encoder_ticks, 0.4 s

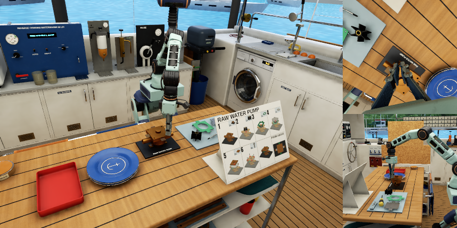R joints 8 41 -22 75 15 66 96, 580 -217 113, 1 -1 -100, 80 -60 1, 8. Torso joints 237. Base. Camera 1385 -662 745, -75 43 -50, 47 88 5
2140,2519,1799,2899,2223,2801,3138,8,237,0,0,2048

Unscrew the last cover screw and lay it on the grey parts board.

2223,2508,1934,2895,2130,2796,2572,0,237,0,0,2048
